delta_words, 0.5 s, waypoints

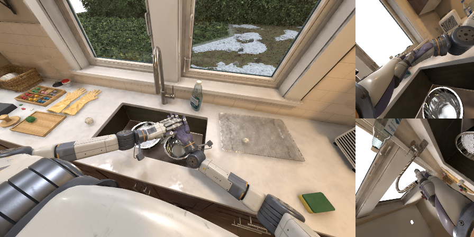R 12 421 401, -23 -88 41, -43 47 77, 29, tips 56 104 74, 27 143 97, 4 153 102, -18 145 97, -40 121 87. L -45 544 360, 52 81 28, -71 59 -39, 30, tips 56 -104 75, 27 -144 97, 5 -154 101, -17 -143 100, -40 -121 87. Base. Head 22 48. Camera 1548, 0 74 67, 100 0 0

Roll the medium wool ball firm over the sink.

R up 1 tipaway 0 close 1t500500500i500500500m500500500r500500500l501502495 L right 30 down 1 near 19 tipaway 0 close 2t500500500i500501500m500503503r500496495l500498495 B500500500
